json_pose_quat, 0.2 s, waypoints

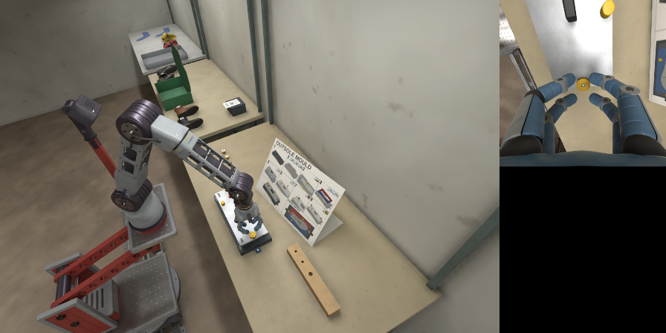R 689 -302 123, 2 1 -100, 99 -12 2, 19, tips 18 -18 147, 18 18 147, -18 18 147, -18 -18 147. Base. Camera 539 -878 1035, 22 68 -69, 91 -41 -11
{"arm": {"position": [0.689, -0.302, 0.123], "rotation": [0.003, 0.748, 0.664, 0.008], "gripper": 0.019, "thumb": [0.018, -0.018, 0.147], "index": [0.018, 0.018, 0.147], "middle": [-0.018, 0.018, 0.147], "ring": [-0.018, -0.018, 0.147]}, "base": [0.000, 0.000, 0.000]}

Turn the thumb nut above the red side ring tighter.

{"arm": {"position": [0.689, -0.314, 0.106], "rotation": [0.008, 0.745, 0.667, 0.005]}}
